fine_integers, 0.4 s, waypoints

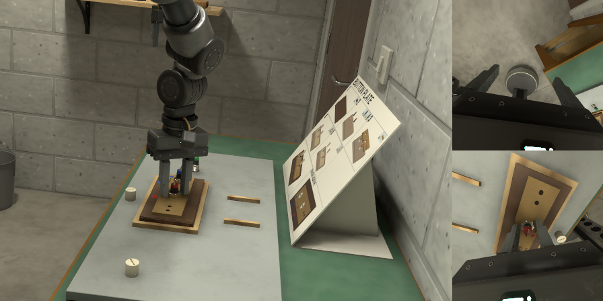R 276 -550 59, 0 0 -100, -98 19 0, 33. L 651 54 220, 0 0 -100, 0 -100 0, 110. Base. Camera -313 -1330 498, 64 69 -34, 76 -64 11
27565,-54956,5880,19924,-24252,19,3327,65114,5355,22022,-31411,-3,4,11000,0,0,0

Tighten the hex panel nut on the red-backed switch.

27584,-54891,6054,19891,-24282,17,1327,65118,5377,22003,-31411,-2,2,11000,-5,0,-4
